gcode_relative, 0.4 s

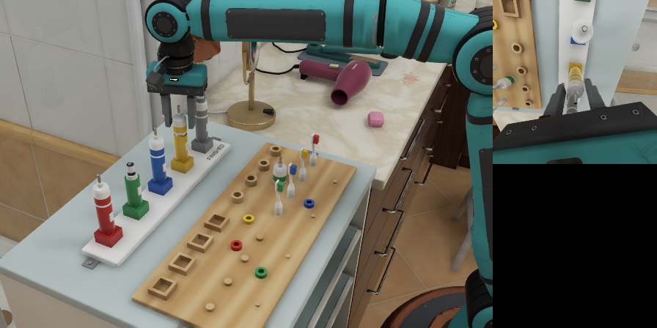R 707 298 119, 0 0 -100, 86 51 0, 37. Camera -32 1012 735, 51 -64 -58, -78 -63 1

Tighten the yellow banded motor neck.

G91 G1 X0.3 Y0.6 Z-0.6 A-0.2 B0.1 C13.6 S37.1
